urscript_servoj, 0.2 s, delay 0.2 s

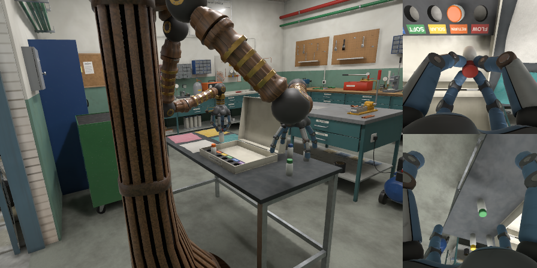R joints 34 43 -89 98 43 -97 -29, 587 -30 210, 0 0 -100, 0 100 0, 195, tips 0 -110 179, 109 0 179, 0 109 179, -109 0 179. L joints -49 -23 78 113 23 -106 -47, 379 558 182, 0 0 -100, -90 44 0, 25, tips 0 23 179, 23 0 179, 0 -21 178, -22 0 179. Torso joints 623. Base. Camera -19 -1036 590, 15 95 -26, 98 -17 -5
servoj([0.5961, 0.7483, -1.5467, 1.7190, 0.7540, -1.6951, -0.5122]) # right
rq_move(0) # right
set_thumb([0.000, -0.110, 0.179]) # right
set_index([0.109, 0.000, 0.179]) # right
set_middle([0.000, 0.109, 0.179]) # right
set_ring([-0.109, 0.000, 0.179]) # right
servoj([-0.8509, -0.3985, 1.3643, 1.9704, 0.4071, -1.8542, -0.8264]) # left
rq_move(223) # left
set_thumb([0.000, 0.023, 0.179]) # left
set_index([0.023, 0.000, 0.179]) # left
set_middle([0.000, -0.021, 0.178]) # left
set_ring([-0.022, 0.000, 0.179]) # left
set_torso([0.623])
set_base([0.000, 0.000, 0.0000])

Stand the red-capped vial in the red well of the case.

servoj([0.5956, 0.7480, -1.5469, 1.7150, 0.7540, -1.6925, -0.5143]) # right
servoj([-0.5723, -0.5366, 1.1185, 2.0467, 0.4839, -1.7605, -0.8322]) # left
rq_move(242) # left
set_thumb([0.000, 0.011, 0.172]) # left
set_index([0.004, 0.000, 0.169]) # left
set_middle([0.000, -0.005, 0.169]) # left
set_ring([-0.004, 0.001, 0.170]) # left
set_torso([0.624])
